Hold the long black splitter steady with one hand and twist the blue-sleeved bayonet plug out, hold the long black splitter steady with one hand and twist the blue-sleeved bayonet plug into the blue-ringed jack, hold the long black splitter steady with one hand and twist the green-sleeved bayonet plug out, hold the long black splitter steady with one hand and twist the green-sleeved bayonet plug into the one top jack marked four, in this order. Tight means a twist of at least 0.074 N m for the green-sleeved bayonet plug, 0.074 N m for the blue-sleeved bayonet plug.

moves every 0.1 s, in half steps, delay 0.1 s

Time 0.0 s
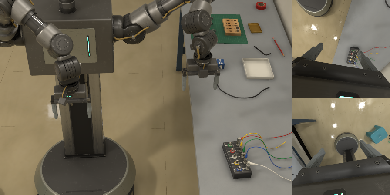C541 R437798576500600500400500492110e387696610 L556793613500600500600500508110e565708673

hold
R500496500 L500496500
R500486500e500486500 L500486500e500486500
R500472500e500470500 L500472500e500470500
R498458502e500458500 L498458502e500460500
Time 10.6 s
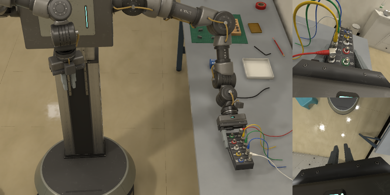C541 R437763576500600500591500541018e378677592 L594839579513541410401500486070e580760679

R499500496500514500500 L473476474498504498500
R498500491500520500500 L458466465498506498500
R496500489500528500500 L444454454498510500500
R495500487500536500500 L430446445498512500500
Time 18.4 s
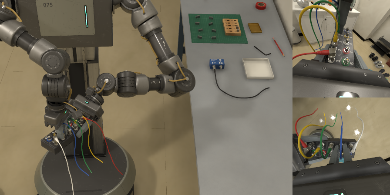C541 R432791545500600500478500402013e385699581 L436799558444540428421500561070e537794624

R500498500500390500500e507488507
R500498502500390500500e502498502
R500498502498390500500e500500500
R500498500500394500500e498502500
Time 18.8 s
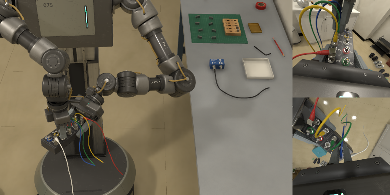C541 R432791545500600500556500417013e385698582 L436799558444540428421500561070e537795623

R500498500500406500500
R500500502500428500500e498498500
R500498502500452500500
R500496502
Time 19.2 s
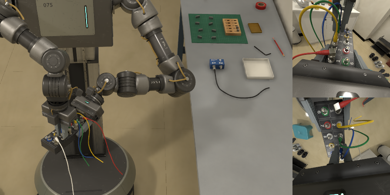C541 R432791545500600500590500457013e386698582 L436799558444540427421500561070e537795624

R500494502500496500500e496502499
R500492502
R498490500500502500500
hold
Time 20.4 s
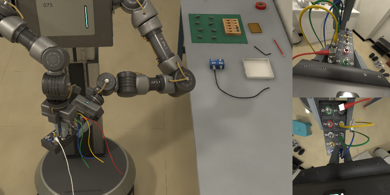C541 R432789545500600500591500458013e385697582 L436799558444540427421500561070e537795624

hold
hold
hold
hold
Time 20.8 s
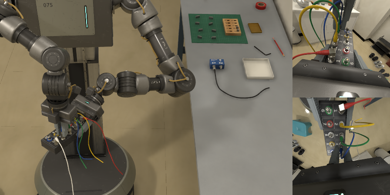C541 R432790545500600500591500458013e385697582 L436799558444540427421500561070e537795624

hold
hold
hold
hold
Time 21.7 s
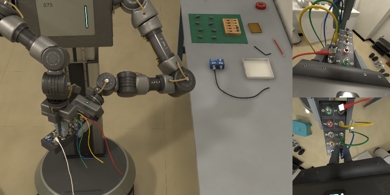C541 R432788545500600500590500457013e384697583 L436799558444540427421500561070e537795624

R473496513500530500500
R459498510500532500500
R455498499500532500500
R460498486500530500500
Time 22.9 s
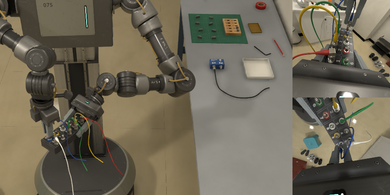C541 R421788544500600500563500423013e373698579 L436799558444540427421500561070e537795624

R500500500
hold
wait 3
R500502502
R500504502
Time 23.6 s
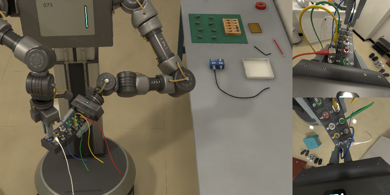C541 R421789544500600500563500423013e373698579 L436799558444540427421500561070e537795624

R500508502
R500512502
R500514500
R500512500500502500500
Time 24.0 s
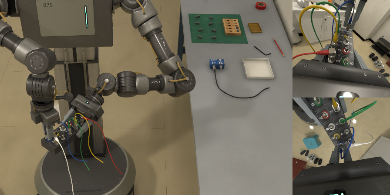C541 R421791544500600500563500423013e373700579 L436799558444540428421500561070e537794623

R498508502498506500500
R498504502498510500500
R500502502500520500500
R500502502500536500500
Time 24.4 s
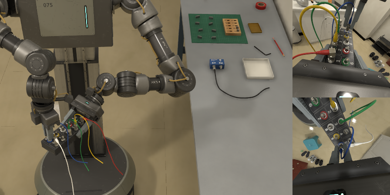C541 R421791544500600500557500418013e373701578 L436800558444541428421500561070e537794623

R500502502500562500500
R500502500500584500500e497518493
R500502500500602500500
R500502502500610500500e498508498
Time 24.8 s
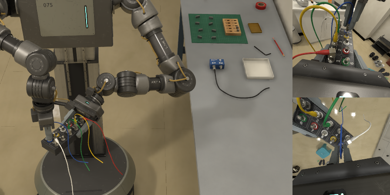C541 R421792544500600500505500400013e372704577 L436800558444541428421500561070e537794623

R498500502500612500500e498502500
R500500502500612500500e500500500
R500500502500606500500e498502500
R500500502500598500500e500500500
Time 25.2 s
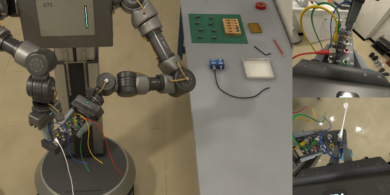C541 R421791544500600500432500427013e372704577 L436799558444541428421500561070e537794623

R500502502500582500500
R500500502500566500500
R500500502500550498500
R500502502500540498500
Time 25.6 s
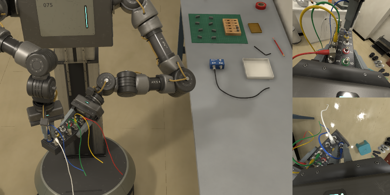C541 R421791544500600500405500469013e371706576 L436799558444540428421500561070e537794623

R500502502500530500500e502500500 L500494500498498502500
R500500502502522500500 L500494500
R500500502500512500500
R500500502500504500500
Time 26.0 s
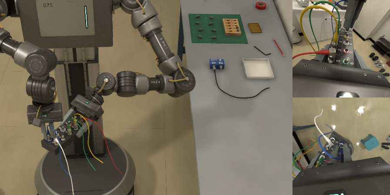C541 R421791544500600500401500486013e371706576 L436799558444541428421500561070e537794623

hold
hold
hold
hold
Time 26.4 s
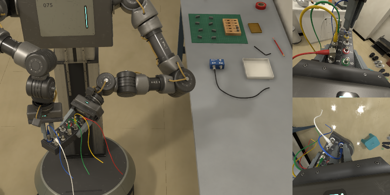C541 R421791544500600500401500486013e371706576 L436799558444541428421500561070e537794623

hold
hold
hold
hold
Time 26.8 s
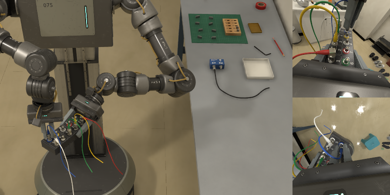C541 R421791544500600500401500486013e371706576 L436799558444541428421500561070e537794623

hold
hold
hold
hold
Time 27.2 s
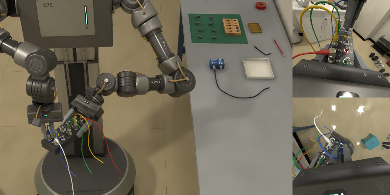C541 R421791544500600500401500486013e371706576 L436799558444541428421500561070e537794623

hold
hold
hold
hold
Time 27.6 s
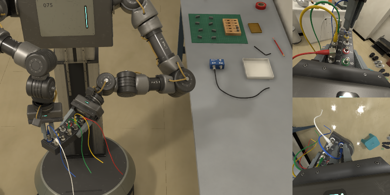C541 R421791544500600500401500486013e371706576 L436799558444541428421500561070e537794623

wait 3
R500500502500484500500
R500500502500466500500
R500500502500448500500e505484505
R500500502500434500500
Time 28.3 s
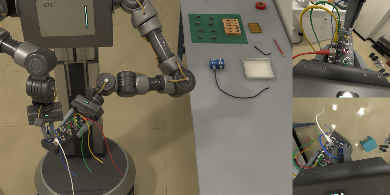C541 R421791544500600500405500470013e371705577 L436799558444541428421500561070e537794623

R500500502500426500500
R500500502500426502500
R500500502500438502500
R500500502500452500500e507486506
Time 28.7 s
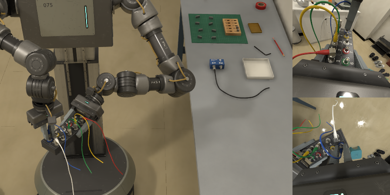C541 R421791544500600500433500426013e373702578 L436799558444541428421500561070e537794623

R500500502500466500500
R500500502500476500500
R500502502500482500500
R500500502500484500500
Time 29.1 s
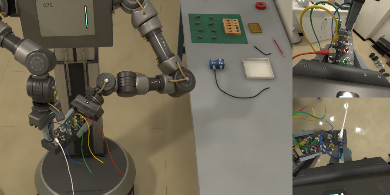C541 R421791544500600500452500412013e373700579 L436799558444540428421500561070e537794623

R500500502500484500500
R500500502502484500500
R500500502502484500500
R500500502500486500500
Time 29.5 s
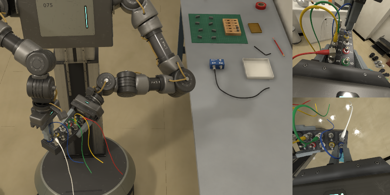C541 R421792544500600500463500407013e374700579 L436799558444540427421500561070e537794623

R500500502500488500500
R498500502500490500500
R500500502500496502500
R500500502500502502500
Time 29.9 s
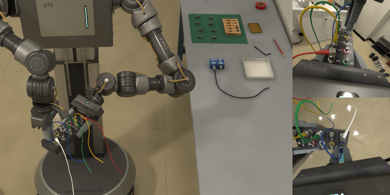C541 R421792544500600500470500405013e374699579 L436799558444540427421500561070e537795623

R500500502500504500500
hold
hold
R500500502
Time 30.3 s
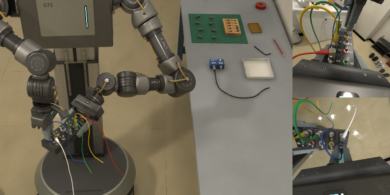C541 R421792544500600500468500405013e374699579 L436799558444540427421500561070e537795624

hold
hold
hold
hold
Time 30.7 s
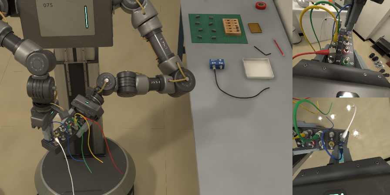C541 R421792544500600500468500405013e374699579 L436799558444540427421500561070e537795624

hold
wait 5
R500500502500500500510
R500500502500500500505
hold
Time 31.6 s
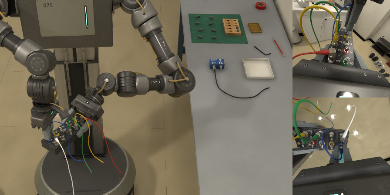C541 R421792544500600500468500405020e374700579 L436799558444540427421500561070e537795624

hold
hold
hold
R500498502500494500500
R500498502500484500500
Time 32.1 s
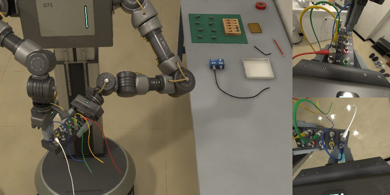C541 R421792544500600500470500405018e374699579 L436799558444540427421500561070e537795624

R498498502500462500500
R500498500500434500500e511480508
R500498500500412500500
R500498502500398500500e505490505
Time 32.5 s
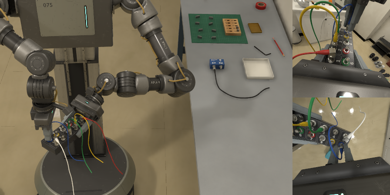C541 R421792544500600500513500401018e375696581 L436799558444540427421500561070e537795624

R500500502500396500500e498502500
R500500502500402500500
R498500500500418500500e500500500
R500500502500442500500
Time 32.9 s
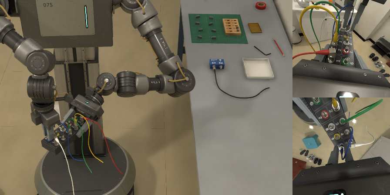C541 R421792544500600500574500433018e375696581 L436799558444540427421500561070e537795624

R500500502500466500500
hold
R500498502500496500500
hold
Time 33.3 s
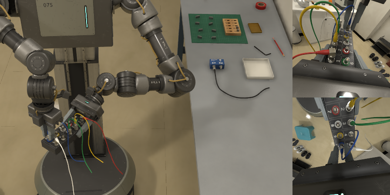C541 R421792544500600500584500445018e376696581 L436799558444540427421500561070e537795624

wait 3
R502500500
hold
hold
R500498502
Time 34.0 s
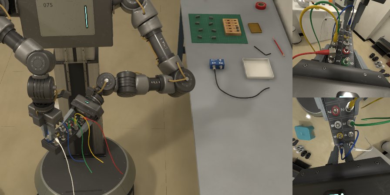C541 R421792544500600500584500445018e376696581 L436799558444540427421500561070e537795624

hold
R500498502500500500482
hold
R500500500
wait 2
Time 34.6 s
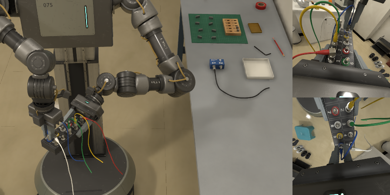C541 R421792544500600500584500445013e376696581 L436799558444540427421500561070e537795624

hold
hold
hold
R500502500498502500500
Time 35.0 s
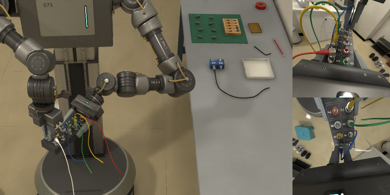C541 R421792544500600500584500445013e376696581 L436799558444540427421500561070e537795624

R500502500500512500500
R500502502500528500500
R498500502500556500500
R500500502500580500500
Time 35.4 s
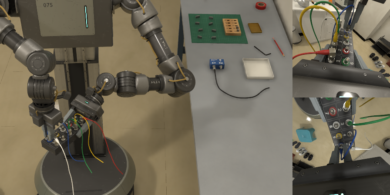C541 R421792544500600500574500433013e375698580 L436799558444540427421500561070e537794623

R500500500500598500500
R500502500500606500500
R498500500500610500500
R498500502498610500500e494522491
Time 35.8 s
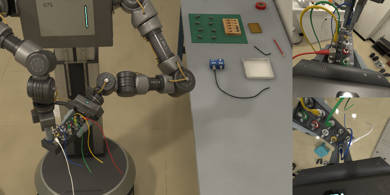C541 R421792544500600501511501401013e373703578 L436799558444540427421501561070e537794623

R500500502498606500500
R500500502500596500500e498506498
R500500502500580500500e502498500
R500498502500562500500e504490503
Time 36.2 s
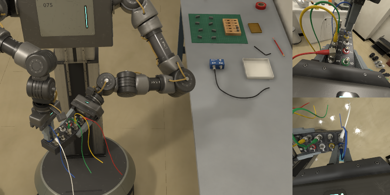C541 R421792544500600500441500419013e372705577 L436799558444540428421500561070e537794624

R500498502500546500500
R500498502500534500500
R500500500500524500500
R500500500500518500500
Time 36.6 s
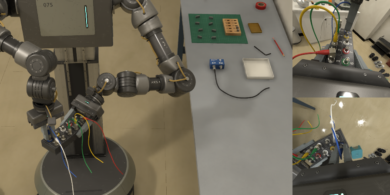C541 R421792544500600500419500441013e372705577 L436799558444540427421500561070e537795624

hold
R500498502500504500500
hold
hold
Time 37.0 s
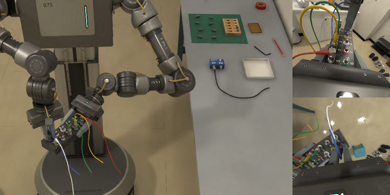C541 R421792544500600500416500446013e372706577 L436799558444540427421500561070e537795624

R500500500
hold
hold
hold
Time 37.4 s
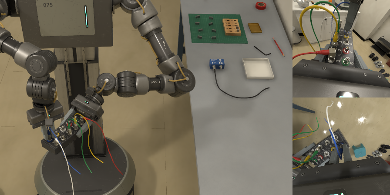C541 R421792544500600500416500446013e372706577 L436799558444540427421500561070e537795624

hold
R500498502500502500510
R500498502500502500505
hold
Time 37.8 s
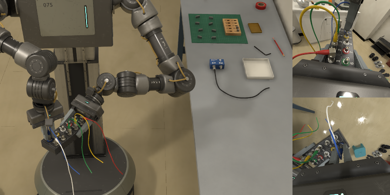C541 R421792544500600500416500446022e372706577 L436799558444540427421500561070e537795624

R500500500
hold
hold
hold
R500488502
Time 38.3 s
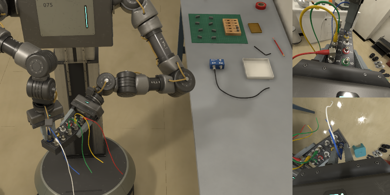C541 R421792544500600500416500446018e372706577 L436799558444540427421500561070e537795624

R500476502
R500456502e504462513
R500438502498498500500e506442522
R500426502498492500500e505436526
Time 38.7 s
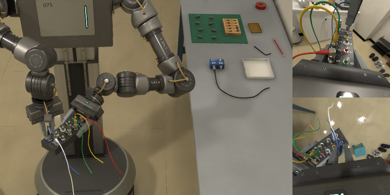C541 R421784544500600500416500446018e372698579 L436799558444540427421500561070e537795624

R501428504500488500500
R509440506500486500500
R520458510500484500500
R537476518502484500500
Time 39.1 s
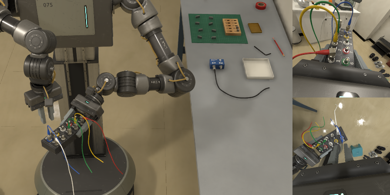C541 R423771545500600500422500438018e375690584 L436799558444540427421500561070e537795624

R550490524502484500500
R561496531500484500500
R561500531498484500500
R541510520500484500500
